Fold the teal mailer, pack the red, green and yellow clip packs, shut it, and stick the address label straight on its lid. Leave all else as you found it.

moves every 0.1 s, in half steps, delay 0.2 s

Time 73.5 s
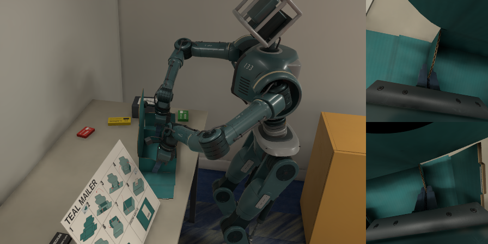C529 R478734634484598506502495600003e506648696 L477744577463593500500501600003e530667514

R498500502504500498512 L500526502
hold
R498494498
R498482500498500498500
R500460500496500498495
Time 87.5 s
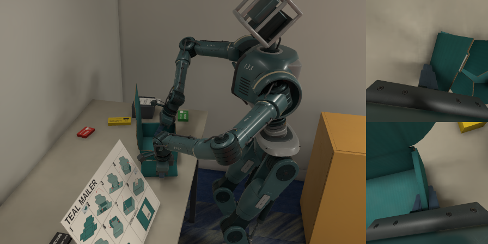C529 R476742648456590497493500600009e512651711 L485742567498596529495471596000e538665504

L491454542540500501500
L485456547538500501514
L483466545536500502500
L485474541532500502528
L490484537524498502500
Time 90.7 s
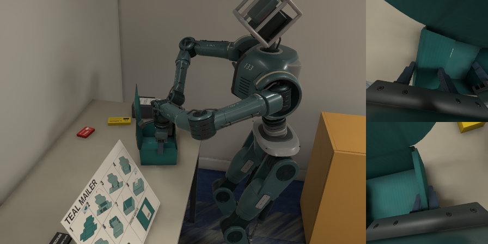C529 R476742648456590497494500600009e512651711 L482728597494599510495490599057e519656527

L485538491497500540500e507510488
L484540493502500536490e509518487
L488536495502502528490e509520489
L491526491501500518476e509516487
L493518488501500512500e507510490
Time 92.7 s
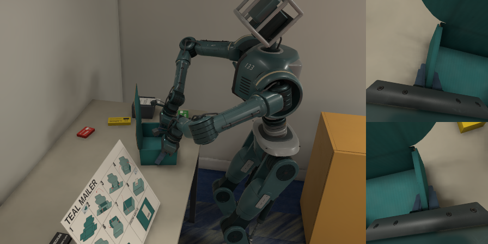C529 R476742648456590497494500600009e512651710 L478742591454589497495500600010e520662526

hold
R502522502502498504511 L496528498500500502510
R504506502502498502521 L496510498500500502521e500500500
R508486503502500500500 L498486498500500500500e501486492
R510460501500500496521 L502462498500500498517e499474492
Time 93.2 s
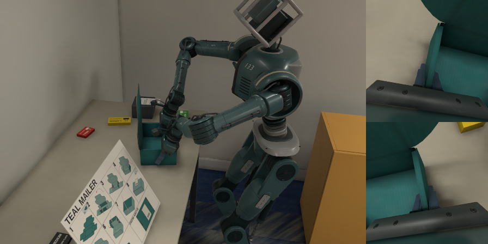C529 R476742648456590498494500600012e512651710 L479742591456590497495500600014e520662526

R514426499499502486500 L512428501501500486500e499454486
R520408503502502476509 L520408497502500476509e501438480
R513410523502502476500 L525406482502500472500
R501428544501502482500 L529420460502500472500
R481460571 L531448430502500476500
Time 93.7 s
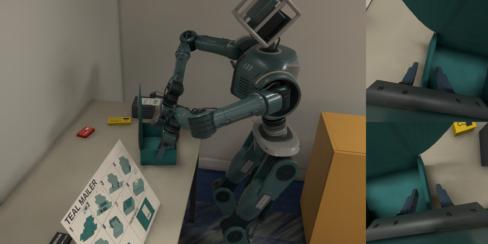C529 R479729649466594499495499600048e514642713 L481729591465594498494500600048e520652524

R468484590500498500500e546492557 L530472408501500482500
R459498602500498506500e552498560 L529486394501500486500
R459500602500498506500e552502556 L529488396501498486500
R459500602500498506500e549506547 L526490404501498488500
R459500600500498506505e542506537 L521492419501500490500
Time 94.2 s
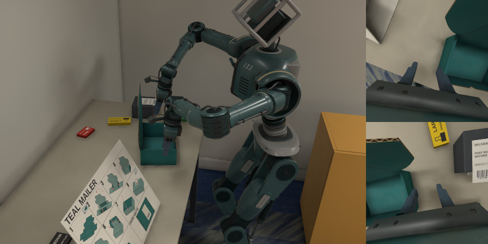C529 R474719667472596499494499600048e524635727 L488716572483598499494500600048e531644507

R450502587499498508500 L513496453
R440504564499498508516 L505500482
R424508523499500508500
R415510486500500506519
R408510464502498506500
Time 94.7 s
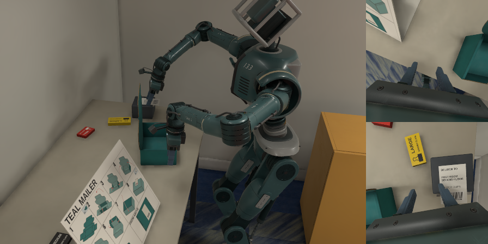C529 R461719690466594498493500600061e533637735 L493714556489599500494499600048e543643497

R407510458501498508516e434510432
R412510460499498508500e444512434
R426508465
R455506479500500504500
hold
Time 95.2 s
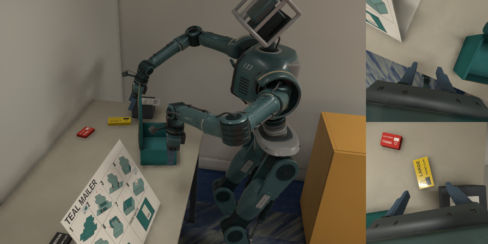C529 R438721684461592497491499600092e519640721 L493714556490599500494500600048e542643497

hold
hold
R500500498
hold
L500500500
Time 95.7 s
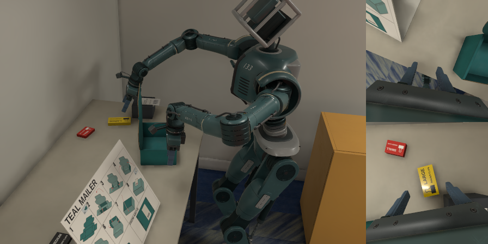C529 R433722681460591497491499600092e515642716 L493714556490599500494500600048e542643497

R502498500
hold
hold
hold
R486534501500498500492
R476568504500496500500
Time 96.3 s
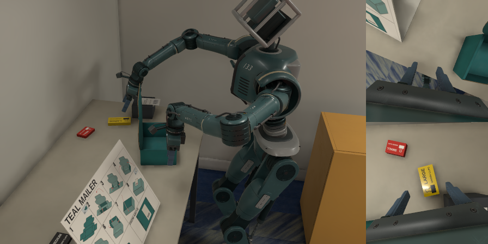C529 R433722681460591497491499600092e515642716 L493714556490599500494500600048e542643497

R474584502
R478576503500498500500
R486564501e488540467
R492554499
R496530500
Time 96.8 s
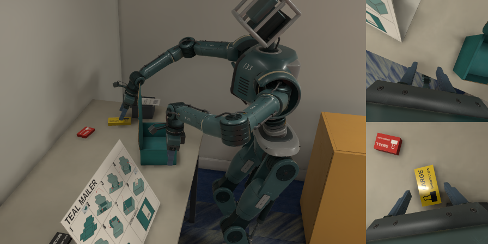C529 R428736681460592496489499599084e512652710 L493714556490599500494500600048e542643497

R500512500
hold
R500500500500498500465
hold
R500500500500500500500
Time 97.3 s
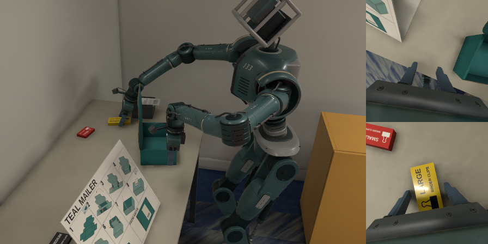C529 R427743681460592496489499599084e511657706 L493714556490599500494500600048e542643497

R500500500
hold
hold
R502496500
R506468500
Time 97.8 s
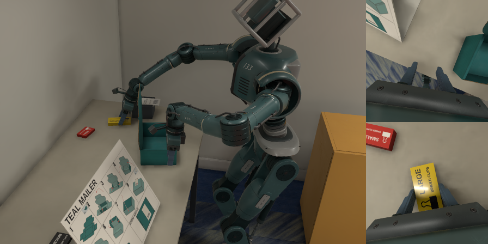C529 R427743681460592496489499599057e511657706 L493714556490599500494500600048e542643497

R512436503
R518408501
R526402504e521434545
R539412511e531436550
R557432518
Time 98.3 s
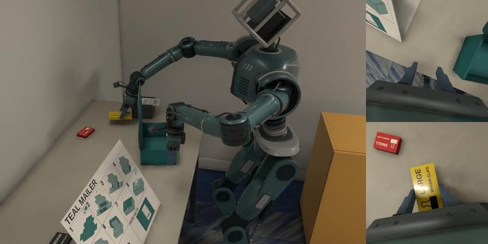C529 R429732682460591496489499599057e513649712 L493714556490599500494500600048e542643497

R576460527500502500500
R592482536500504500500
R600496539500504498500
R598496533500504498500e568494559
R594498502500504498500e553496542
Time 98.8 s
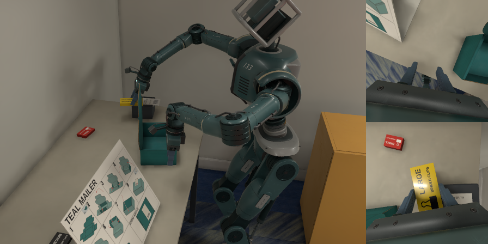C529 R445717687459591497490499599057e525638728 L493714556490599500494500600048e542643497

R584500465e531498522
R569500432500504500500e498498498
R556500413e473494480
R548500403500504500500
R546502405
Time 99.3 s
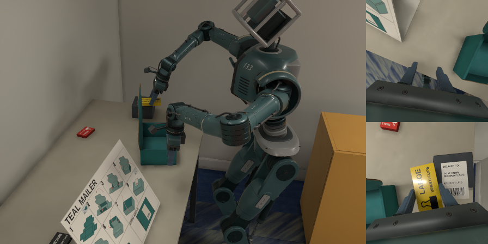C529 R468716684459591498493499600057e536637737 L493714556490599500494500600048e542643497

R544502415
R537500428498502500500
R521500457
R507500482
hold
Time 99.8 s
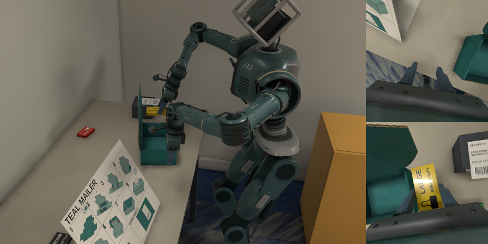C529 R480716662459591499496499600057e525637728 L493714556490599500494500600048e542643497

hold
hold
hold
R500500502
hold
R500500502
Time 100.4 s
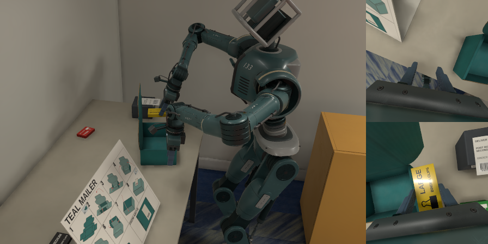C529 R481716659459591499496500600057e524637726 L493714556490599500494500600048e542643497

Re498490496
hold
hold
R500502466
R497504430
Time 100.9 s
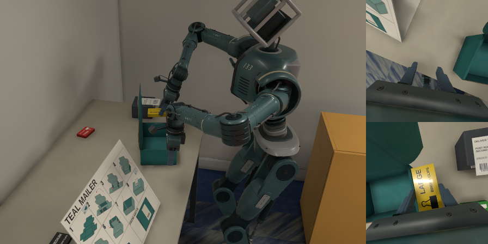C529 R481716660459591499496500600057e524636726 L493714556490599500494500600048e542643497

R496506402
R495506395
R497518400e448514406
R496538412e458522411
R498564444
